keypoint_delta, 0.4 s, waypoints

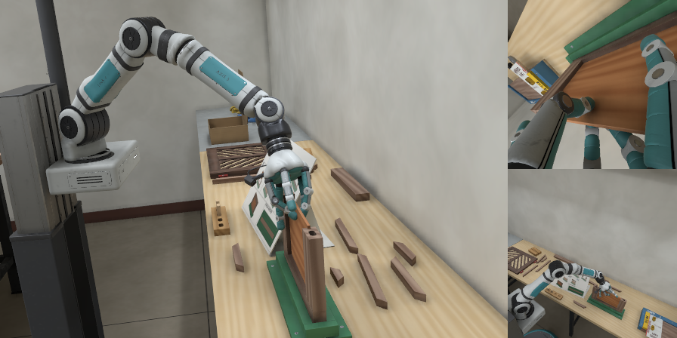R 66 433 1136, 18 82 -54, 97 -8 21, 0, tips 0 -9 145, 89 -29 145, 5 7 147, -5 6 147, -89 -29 145. Base. Camera 644, -2 27 96, 100 8 0

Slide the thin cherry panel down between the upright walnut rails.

R500503500482502495518499503t502516489i500500500m489488489r513481482l500499500 B500500500
